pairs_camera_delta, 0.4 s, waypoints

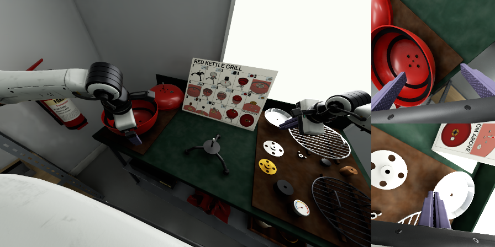R 461 16 586, 8 28 96, 14 -96 26, 2. L -208 13 497, -15 39 91, 37 87 -31, 128. Base. Camera 501, 0 -70 -72

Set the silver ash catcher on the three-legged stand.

R: position x=-62 y=+29 z=-81 rotation rx=-0.2 ry=-4.9 rz=-4.2 grip=-2 | L: position x=+0 y=+0 z=+0 | base forward=+0 left=+0 turn_left=+0.0
